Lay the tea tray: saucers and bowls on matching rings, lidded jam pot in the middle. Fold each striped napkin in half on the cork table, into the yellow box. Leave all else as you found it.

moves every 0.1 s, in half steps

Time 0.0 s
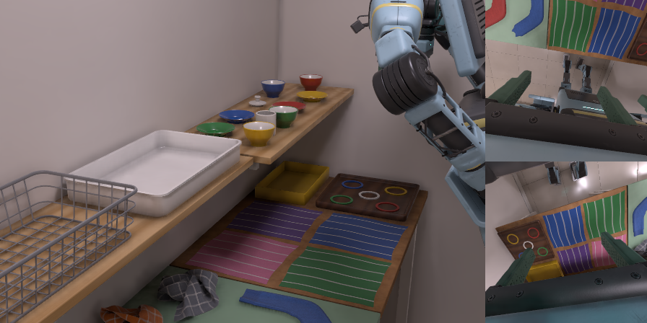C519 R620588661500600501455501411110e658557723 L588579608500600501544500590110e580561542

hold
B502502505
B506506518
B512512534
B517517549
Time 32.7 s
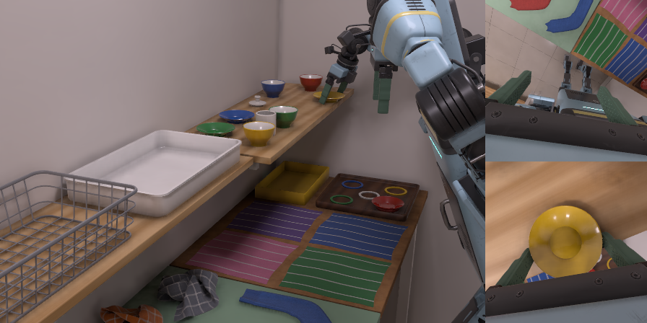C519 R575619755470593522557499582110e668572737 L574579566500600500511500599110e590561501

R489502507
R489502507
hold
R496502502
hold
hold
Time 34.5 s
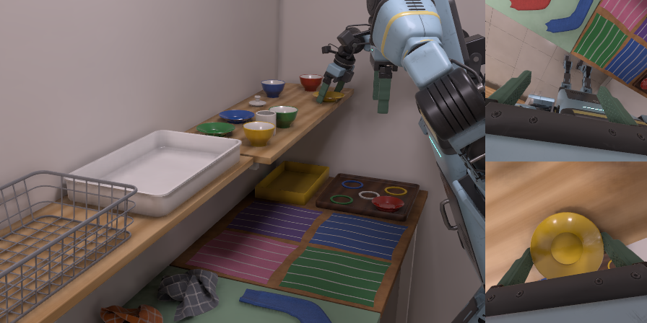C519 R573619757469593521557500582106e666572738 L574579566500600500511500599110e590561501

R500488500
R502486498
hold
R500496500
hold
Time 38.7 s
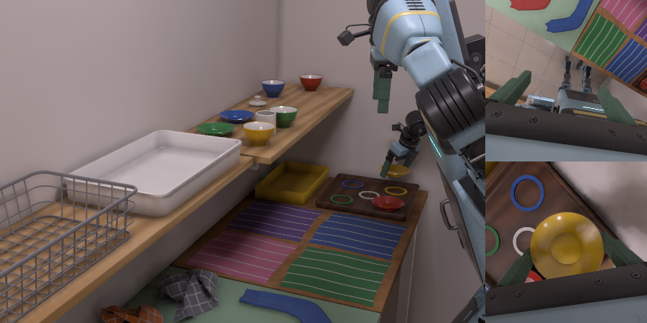C519 R637690767478593530581500559106e705592728 L574579566500600500511500599110e590561501

R512532502500502500500
R506516501
R502506500
hold
hold
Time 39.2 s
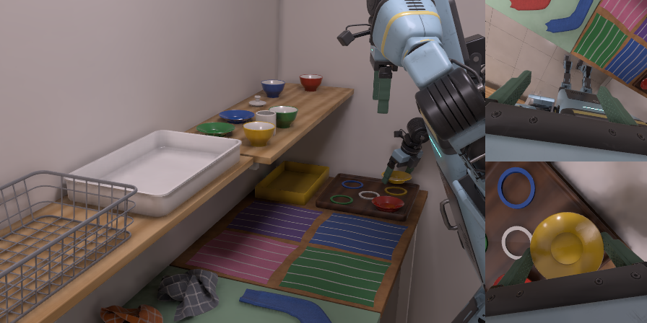C519 R639696768478593530582500558106e705594729 L574579566500600500511500599110e590561500

hold
R500502500
R502504500
R502512500
R502520500
R500526500
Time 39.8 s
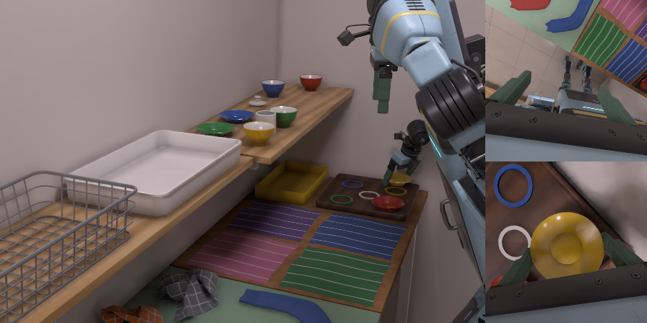C519 R640699768478593530582500558106e704596730 L574579566500600500511500599110e590561501

R500526500
R502524500
R502520500
R502516500
R502512500
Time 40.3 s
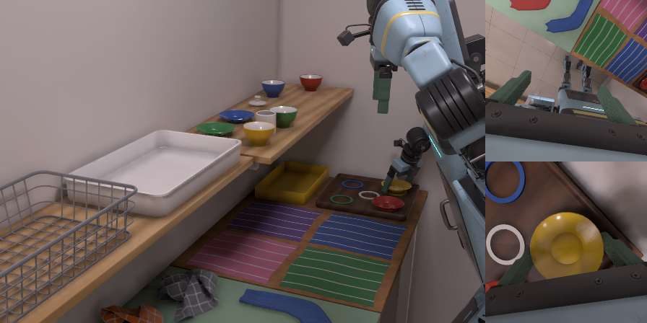C519 R640705768478593530582500558106e704600732 L574579566500600500511500599110e590561501

R500510500
R500508500
R500506500
hold
hold
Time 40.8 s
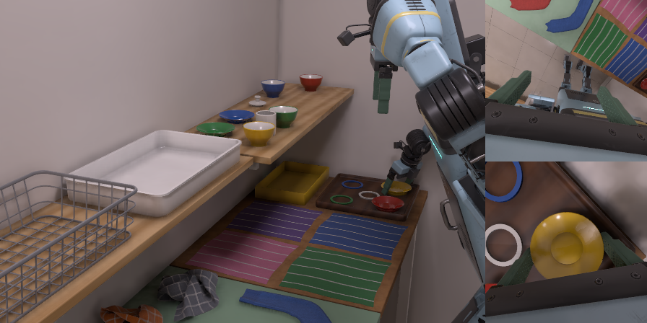C519 R640706768478593531582500558106e703601733 L574579566500600500511500599110e590561501

R500502500500500500510
R500500500
hold
hold
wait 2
R500498500
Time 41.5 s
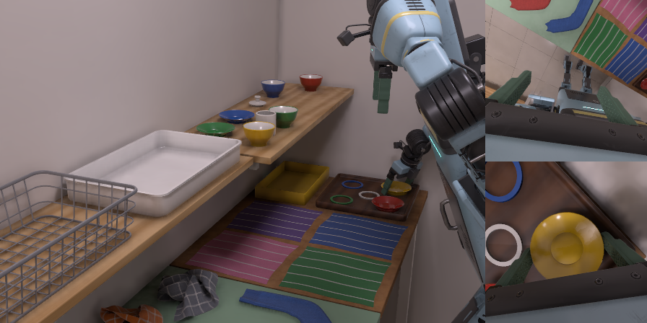C519 R640706768478593531582500558110e703601733 L574579566500600500511500599110e590561501

R500496500
R500486500
R500476500
R500470498
R498466498
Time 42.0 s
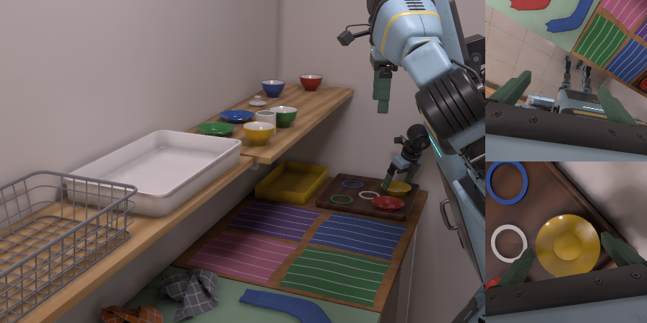C519 R640701768478593531582500558110e704598731 L574579566500600500511500599110e590561501

R489456495500498500500
R480446488500494500500
R472434483500492502500
R465428478500490502500
R463424474500490500500
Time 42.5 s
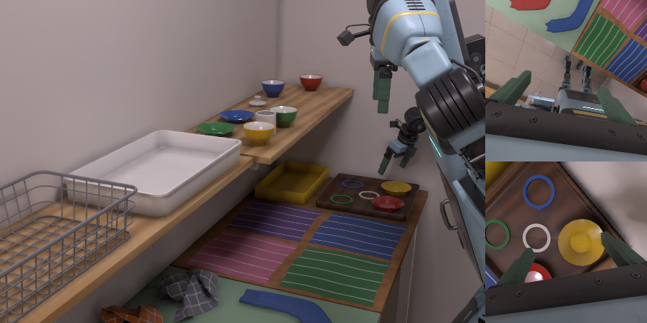C519 R633684763476592529577500563110e705589727 L574579566500600500511500599110e590561501

R461424475500488500500e504472483
R461424477500488502500
R461424477500490502500
R461424477500490500500
R461424475500488500500
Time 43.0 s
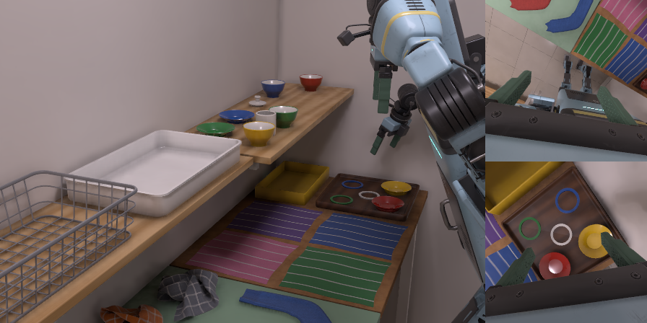C519 R623662757473592527570500571110e705581723 L574579566500600500511500599110e590561501

R461426475500488502500
R460428473500488502500
R460430467500490502500e494496503
R459432463500490502500e496516515
R457432461500488502500e491526525
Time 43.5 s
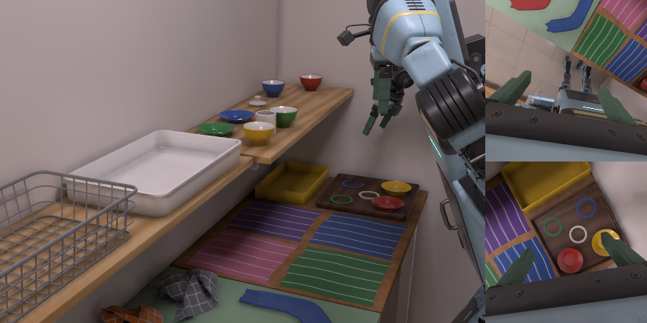C519 R612642748469592525563500578110e704580723 L574579566500600500511500599110e590561501

R457432463500488502500e481514525
R459432463500490502500e472498520
R459432461500490500500e466492520
R457432461500490502500
R457434461500490502500
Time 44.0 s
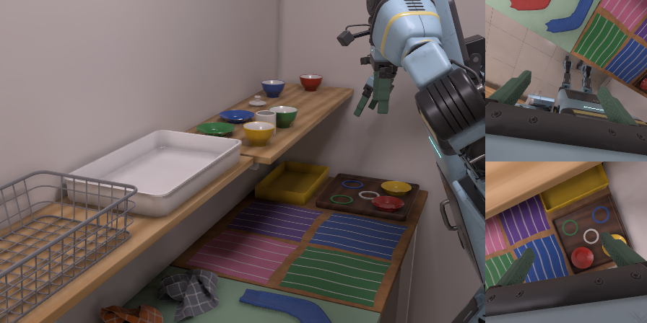C519 R600623737465591522554500584110e696580729 L574579566500600500511500599110e590561501

R459434461500490502500
R459434461500488502500
R457434461500488502500
R455438461500490502500
R445454461500490500500
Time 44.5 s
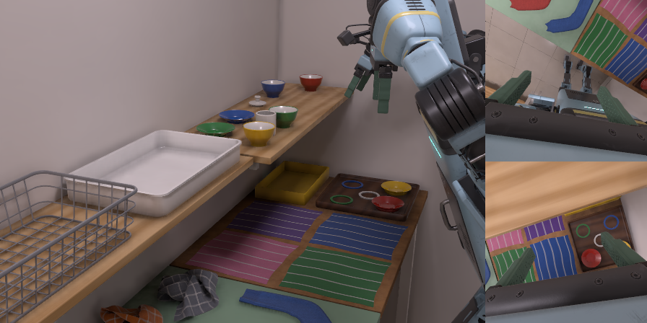C519 R588606727463591519546500589110e683574733 L574579566500600500511500599110e590561501

R434470460500490500500
R427484461500492502500
R422492459498492502500
R422494459498492502500
R421494462500492502500
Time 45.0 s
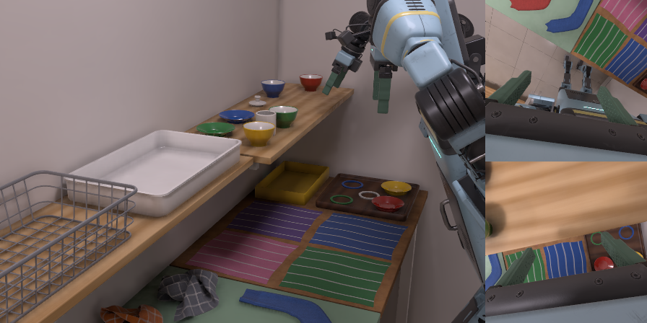C519 R569602716461591516539500592110e664561730 L574579566500600500511500599110e590561501

R420494460500492502500
R420494460500492502500e421478482
R421494462500492502500e420488486
R421496462500490500500e416500490
R421494462500490500500e414510493
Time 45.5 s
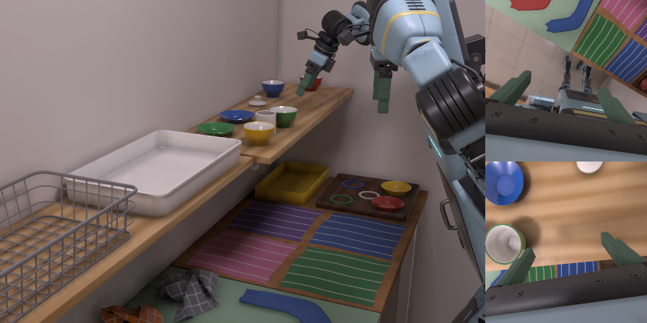C519 R545601704461591513530500595110e641555725 L574579566500600500511500599110e590561501

R423494461500492502500e416514490
R422494459500492502500e418518488
R421494462500492502500e414526487
R421496462500492502500e417526478
R423498463498492502500e424522471
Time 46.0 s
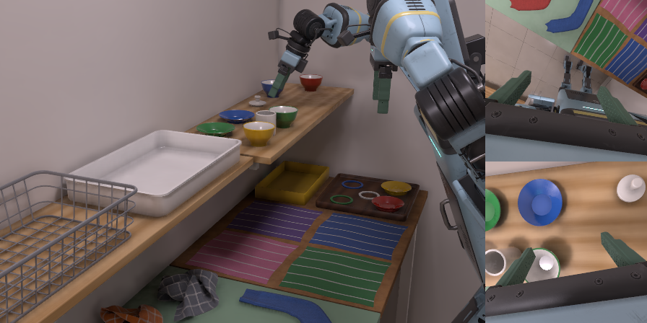C519 R523599693459591510523500597110e618561721 L574579566500600500511500599110e590561501

R434504470500494500500e434524474
R443512481500496500500e443528481
R453524492e458526485
R460530499e468520488
R464530499e469524492
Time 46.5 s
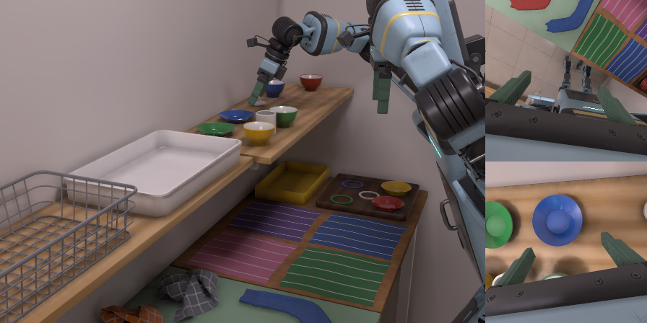C519 R509604690459591508520500598110e603567715 L574579566500600500511500599110e590561501

R464528499500500502500e466536498
R466530500e462548501
R468526502e464552503
R480518501e474538501
R492506501e490516501
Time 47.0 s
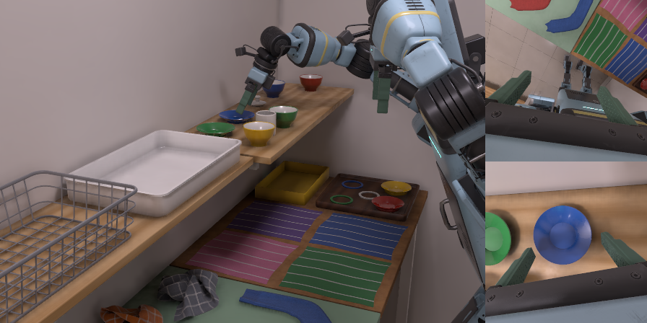C519 R502611689459591508520500598110e594578715 L574579566500600500511500599110e590561500

R498502500e496508500
R500498500
hold
hold
R500500498
R500502496
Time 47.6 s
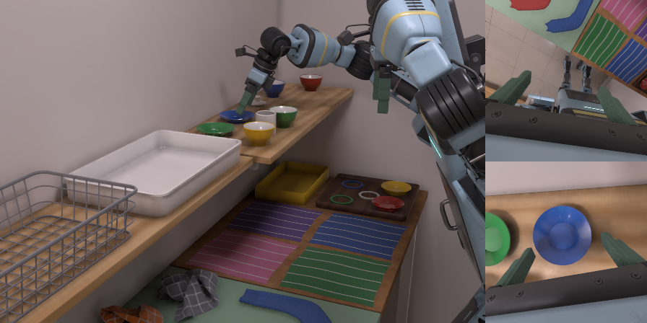C519 R502611689458591508520500598110e594579715 L574579566500600500511500599110e590561501

R497508494e494510501
R497512492e492514501
R497518494e494514503
R499520494e494512503
R500524496
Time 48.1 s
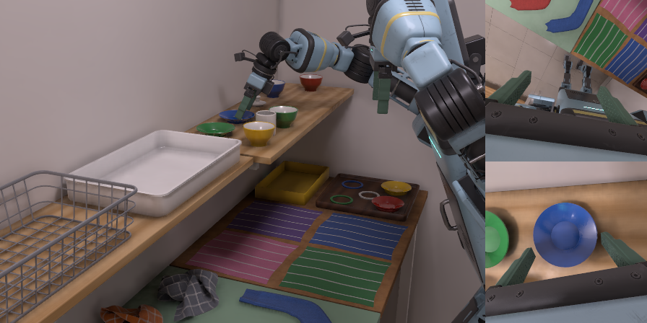C519 R501615688459591508520500598110e592582715 L574579566500600500511500599110e590561501

R500522500
R498520502
R492512503
R488506501e491510495
R488502501e487518496
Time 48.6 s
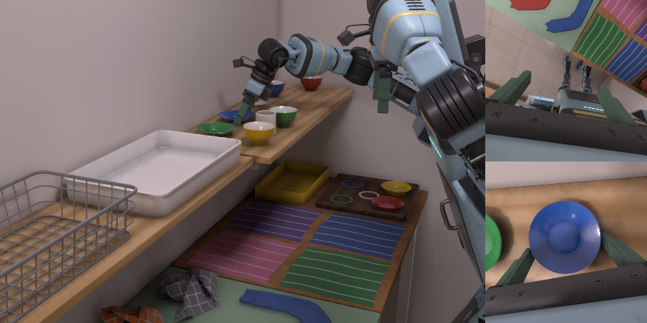C519 R500619688458591508520500598110e591584716 L574579566500600500511500599110e590561501

R488502503e490520497
R491502507e490522499
Re494516501
R498502502500502500500
hold
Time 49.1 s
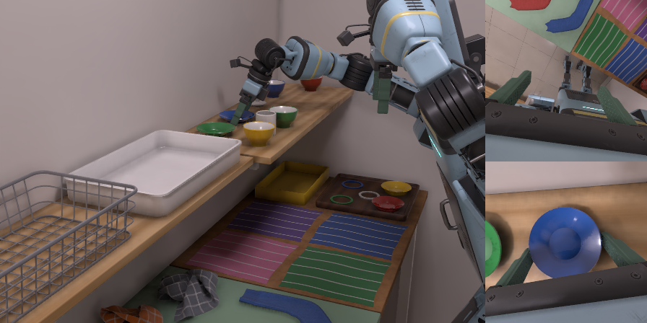C519 R498619689458591509521500598110e589589715 L574579566500600500511500599110e590561501

hold
hold
R500500500500498500500
hold
R500500500500492500500
R498500500500488500500
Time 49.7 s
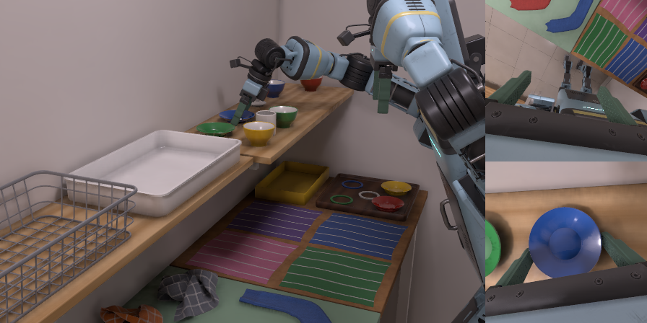C519 R498619689458591508518500598110e589589716 L574579566500600500511500599110e590561501

R498500500500484502500
R500500500500482502500
R500498500500482500500
R500498498498484500500
R500498498500484500500
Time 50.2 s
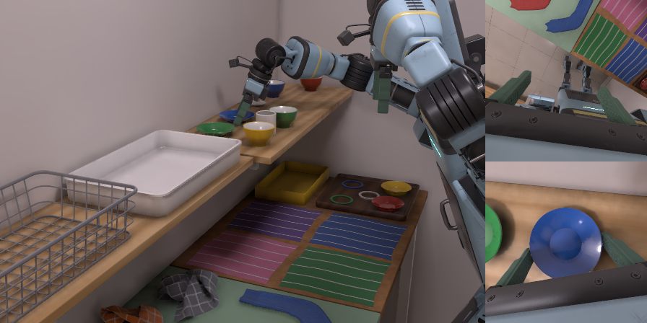C519 R498619689457590501503500600110e590589717 L574579566500600500511500599110e590561501

R500500498500486500500
R500500500500490500500
hold
hold
hold
R498500500
